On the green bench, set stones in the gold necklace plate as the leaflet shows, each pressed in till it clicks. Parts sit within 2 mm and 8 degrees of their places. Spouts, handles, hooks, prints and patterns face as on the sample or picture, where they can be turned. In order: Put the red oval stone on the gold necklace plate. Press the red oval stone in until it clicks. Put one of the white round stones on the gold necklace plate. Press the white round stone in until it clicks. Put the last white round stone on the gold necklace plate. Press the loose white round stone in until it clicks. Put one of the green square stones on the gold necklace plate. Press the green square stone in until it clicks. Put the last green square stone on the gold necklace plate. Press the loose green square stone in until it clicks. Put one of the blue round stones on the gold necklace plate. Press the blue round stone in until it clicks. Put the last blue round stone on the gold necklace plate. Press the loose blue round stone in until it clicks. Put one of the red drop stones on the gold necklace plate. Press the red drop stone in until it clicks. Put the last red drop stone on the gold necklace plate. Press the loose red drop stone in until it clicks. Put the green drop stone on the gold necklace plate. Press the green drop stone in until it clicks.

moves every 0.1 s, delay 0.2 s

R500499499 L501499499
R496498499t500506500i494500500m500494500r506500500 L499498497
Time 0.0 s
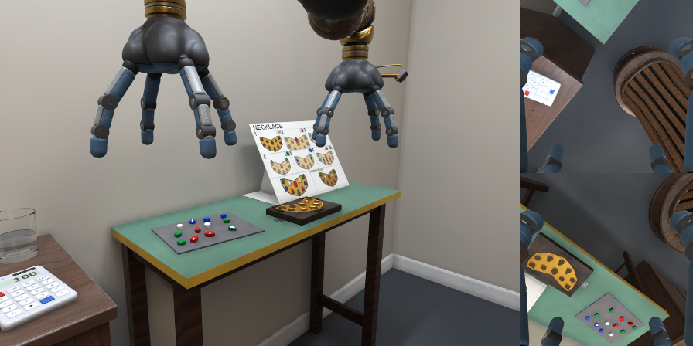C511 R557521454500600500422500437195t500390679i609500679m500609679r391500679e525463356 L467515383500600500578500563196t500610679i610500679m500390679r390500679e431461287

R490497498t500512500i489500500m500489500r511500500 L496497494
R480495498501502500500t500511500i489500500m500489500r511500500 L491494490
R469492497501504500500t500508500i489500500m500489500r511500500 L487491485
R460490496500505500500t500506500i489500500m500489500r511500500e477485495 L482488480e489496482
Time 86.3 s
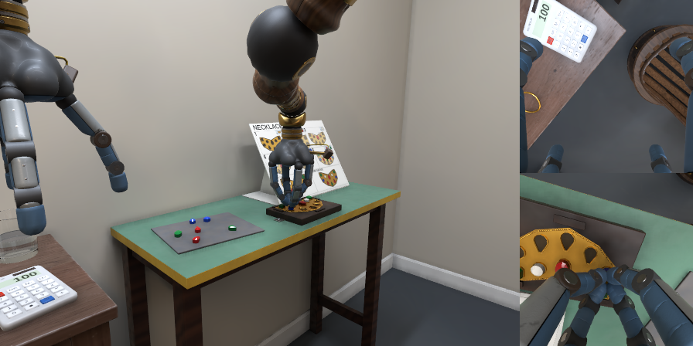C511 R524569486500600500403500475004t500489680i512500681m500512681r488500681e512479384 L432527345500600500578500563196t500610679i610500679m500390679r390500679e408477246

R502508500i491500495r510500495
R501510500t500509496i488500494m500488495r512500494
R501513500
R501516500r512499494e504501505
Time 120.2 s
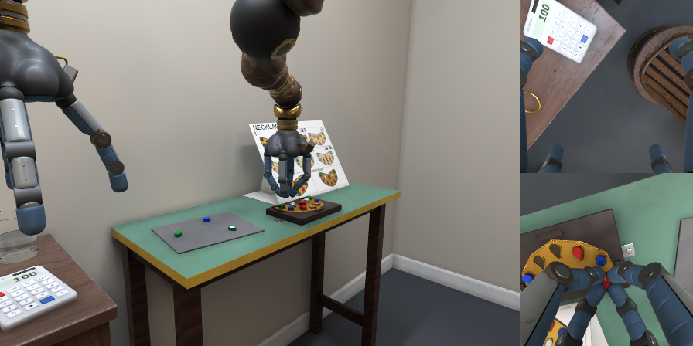C511 R521564488500600500404500527012t500484678i516500678m500516678r484500678e505470387 L432527345500600500578500563196t500610679i610500679m500390679r390500679e408476246

R532498526501489500500e523499530
R524499518501493500500e517498522
R516499511501496500500
R507498505
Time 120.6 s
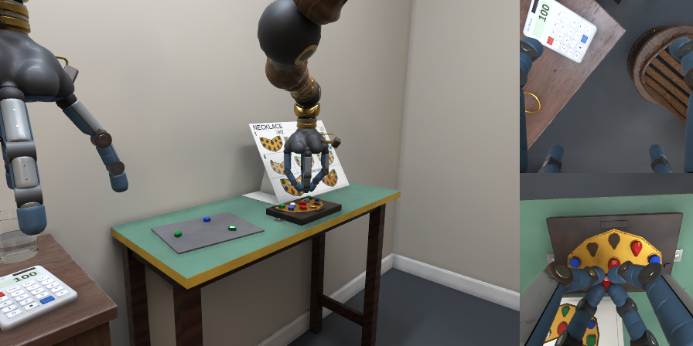C511 R537563501500600500400500505012t500484678i516500678m500516678r484500678e516470402 L432527345500600500578500563196t500610679i610500679m500390679r390500679e408476246

hold
hold
Ri495501498m499496498
hold
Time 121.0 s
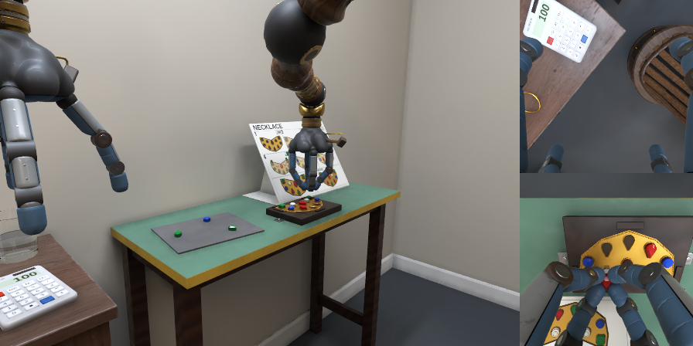C511 R541563505500600500400500501012t500484678i516500678m500516678r484500678e518470405 L432527345500600500578500563196t500610679i610500679m500390679r390500679e408476246

hold
R501500499
R500500499
hold
hold
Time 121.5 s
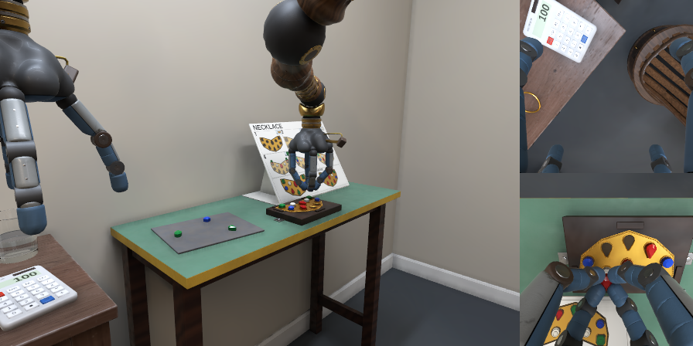C511 R541563505500600500400500501012t500484678i516500678m500516678r484500678e518470405 L432527345500600500578500563196t500610679i610500679m500390679r390500679e408476246

hold
R504501497
R508504493
R511508489
R513511487
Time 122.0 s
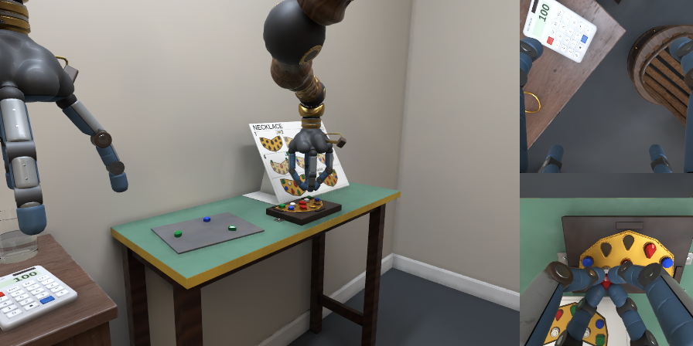C511 R541563504500600500400500501012t500484678i516500678m500516678r484500678e518470404 L432527345500600500578500563196t500610679i610500679m500390679r390500679e408476246

R511513490
R506513494
R503510497
R502507499
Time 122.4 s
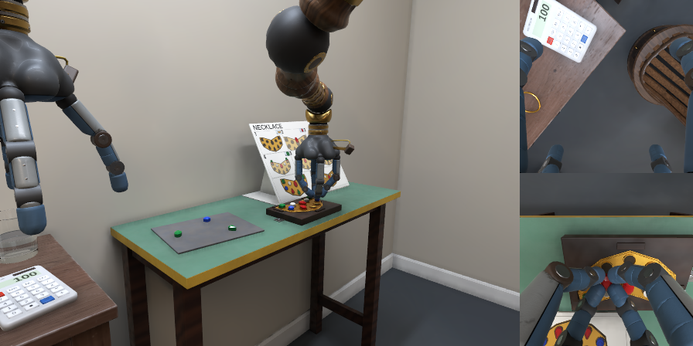C511 R546568500500600501400500501012t500484678i516500678m500516678r484500678e519474401 L432527345500600500578500563196t500610679i610500679m500390679r390500679e408476246

R501504499
R500503499
R501502499
R501501500
